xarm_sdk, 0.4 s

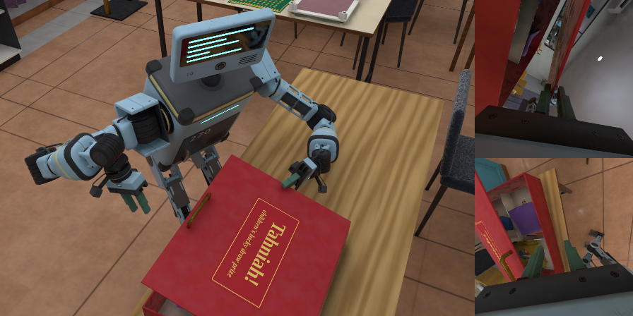R 357 -440 1078, 29 14 -95, -86 -39 -32, 40. L 504 3 995, 10 -99 11, 29 14 95, 14. Base. Camera 1200 -773 2056, -57 47 -67, 64 77 0
right.set_servo_cartesian([356.7, -439.5, 1078.2, -161.1, 0.4, -65.6])
right.set_gripper_position(307)
left.set_servo_cartesian([504.4, 2.6, 995.4, 83.2, 17.8, 3.8])
left.set_gripper_position(105)
base.move(0.0, 0.0, 0.0)

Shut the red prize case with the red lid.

right.set_servo_cartesian([356.7, -439.7, 1078.2, -161.1, 0.4, -65.6])
left.set_servo_cartesian([497.0, -0.4, 973.0, 85.2, 12.5, 4.5])
left.set_gripper_position(101)
base.move(-0.1, 0.1, 0.0)
